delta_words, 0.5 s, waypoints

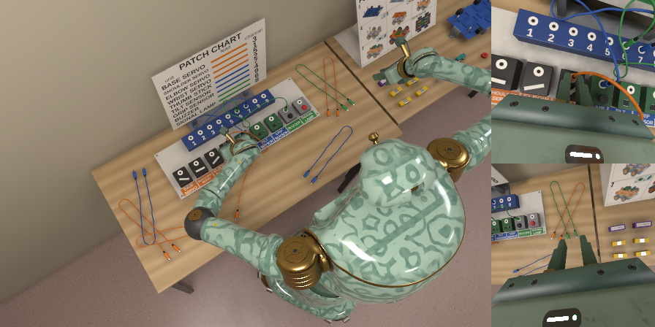R 478 1163 774, -31 87 39, 79 1 61, 26. L -49 1351 591, -32 81 49, 84 0 55, 11. Base. Camera 1412, 1 93 36, 100 -1 0

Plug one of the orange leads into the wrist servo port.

R left 1 down 1 away 1 tipaway 0 L down 11 near 1 tipnear 1 close 11 B500500500
